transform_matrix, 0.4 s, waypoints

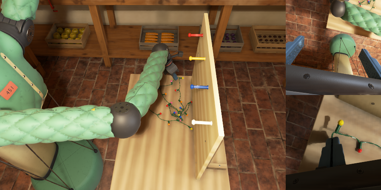R 796 331 856, 41 0 -91, 52 -82 23, 1. L 656 345 1377, 0 0 -100, 0 -100 0, 110. Camera 745 -472 1777, -10 59 -80, 99 10 -6
right matrix: 0.749 0.522 0.407 0.796 0.571 -0.821 0.002 0.331 0.335 0.231 -0.913 0.856; gripper: 0.001
left matrix: 1.000 0.001 -0.001 0.656 0.001 -1.000 -0.001 0.345 -0.001 0.001 -1.000 1.377; gripper: 0.110

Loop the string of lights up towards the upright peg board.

right matrix: 0.755 0.515 0.406 0.797 0.562 -0.827 0.005 0.333 0.339 0.224 -0.914 0.843; gripper: 0.000
left matrix: 1.000 0.001 0.000 0.656 0.001 -1.000 0.000 0.344 0.000 0.000 -1.000 1.377
